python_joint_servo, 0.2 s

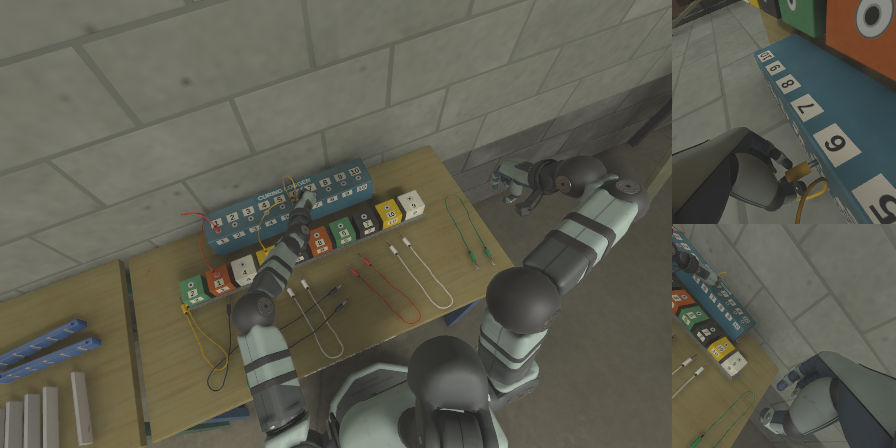R joints 165 -11 -74 100 -76 -35 2, 391 -382 1233, 0 0 -100, 100 0 0, 15, tips 13 20 104, 12 59 106, 5 36 62, -8 34 55. L joints 102 4 41 62 1 23 -113, 756 19 950, 86 27 -44, -33 94 -7, 10, tips 13 -23 105, 13 -55 105, 5 -36 61, -8 -34 55. Torso joints 703. Base. Camera 122 75 1915, 45 -12 -89, -38 -92 -6
right.servo_j([2.881, -0.194, -1.295, 1.745, -1.320, -0.616, 0.034])
right.gripper.move(0.015)
right.move_thumb(0.013, 0.020, 0.104)
right.move_index(0.012, 0.059, 0.106)
right.move_middle(0.005, 0.036, 0.062)
right.move_ring(-0.008, 0.034, 0.055)
left.servo_j([1.785, 0.069, 0.715, 1.076, 0.009, 0.395, -1.972])
left.gripper.move(0.010)
left.move_thumb(0.013, -0.023, 0.105)
left.move_index(0.013, -0.055, 0.105)
left.move_middle(0.005, -0.036, 0.061)
left.move_ring(-0.008, -0.034, 0.055)
torso.move(0.703)
base.move(0.000, 0.000, 0.000)

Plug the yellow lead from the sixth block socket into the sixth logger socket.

right.move_thumb(0.012, 0.020, 0.105)
right.move_ring(-0.008, 0.034, 0.056)
left.servo_j([1.819, 0.057, 0.762, 1.008, 0.135, 0.208, -1.902])
left.move_thumb(0.013, -0.024, 0.104)
left.move_index(0.012, -0.055, 0.105)
left.move_middle(0.005, -0.037, 0.061)
left.move_ring(-0.008, -0.033, 0.055)
